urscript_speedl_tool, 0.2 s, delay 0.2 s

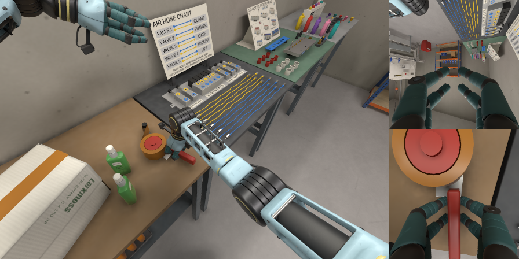R -76 612 411, -17 98 11, 54 0 84, 15, tips 18 -16 131, 19 16 131, -19 16 130, -19 -15 130. L -132 165 476, 83 42 37, -41 0 91, 14, tips 18 15 131, 19 -16 131, -19 -15 131, -19 15 131. Base. Head 0 49. Camera 648, 0 75 66, 100 0 0

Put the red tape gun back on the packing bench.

speedl(in_tool([-0.002, 0.004, 0.002, 0.00, 0.00, 0.00]), a=5) # right
rq_move(254) # right
set_thumb([0.000, 0.000, 0.000]) # right
set_index([0.000, 0.000, 0.000]) # right
set_middle([0.000, 0.000, 0.000]) # right
set_ring([0.000, 0.000, 0.000]) # right
speedl(in_tool([0.000, 0.000, 0.000, 0.00, 0.00, 0.00]), a=5) # left
rq_move(223) # left
set_thumb([0.000, 0.000, 0.000]) # left
set_index([0.000, 0.000, 0.000]) # left
set_middle([0.000, 0.000, 0.000]) # left
set_ring([0.000, 0.000, 0.000]) # left
set_base([0.000, 0.000, 0.00])
set_head([0.00, 0.00])
